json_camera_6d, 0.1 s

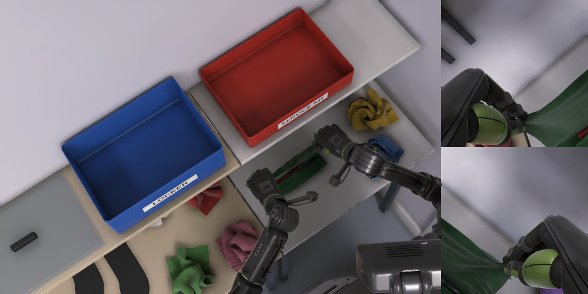R 300 -7 1901, -14 11 98, -66 -75 -1, 0, tips 17 46 125, 22 56 127, 4 49 126, -12 47 122, -28 49 109. L 130 104 1874, -5 7 100, 42 91 -4, 0, tips 14 -40 125, 23 -51 126, 4 -51 126, -13 -47 122, -27 -49 109. Base. Camera 1932, -10 -37 -92
{"right": {"position": [0.300, -0.007, 1.901], "rotation": [-0.742, 0.648, -0.174, -0.657, -0.754, -0.007], "gripper": 0.000, "thumb": [0.017, 0.046, 0.125], "index": [0.022, 0.056, 0.127], "middle": [0.004, 0.049, 0.126], "ring": [-0.012, 0.047, 0.122], "little": [-0.028, 0.049, 0.109]}, "left": {"position": [0.130, 0.104, 1.874], "rotation": [0.905, -0.419, 0.077, 0.423, 0.905, -0.038], "gripper": 0.000, "thumb": [0.014, -0.040, 0.125], "index": [0.023, -0.051, 0.126], "middle": [0.004, -0.051, 0.126], "ring": [-0.013, -0.047, 0.122], "little": [-0.027, -0.049, 0.109]}, "base": [0.000, 0.000, 0.000]}

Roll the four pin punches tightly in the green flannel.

{"right": {"position": [0.299, -0.008, 1.901], "rotation": [-0.742, 0.648, -0.174, -0.657, -0.754, -0.007], "gripper": 0.000, "thumb": [0.019, 0.074, 0.111], "index": [0.019, 0.035, 0.119], "middle": [0.005, 0.040, 0.121], "ring": [-0.012, 0.047, 0.122], "little": [-0.028, 0.050, 0.109]}, "left": {"position": [0.129, 0.103, 1.874], "rotation": [0.904, -0.420, 0.077, 0.423, 0.905, -0.043], "gripper": 0.000, "thumb": [0.019, -0.072, 0.110], "index": [0.019, -0.034, 0.119], "middle": [0.005, -0.042, 0.121], "ring": [-0.013, -0.047, 0.122], "little": [-0.027, -0.049, 0.109]}, "base": [0.000, 0.000, 0.000]}
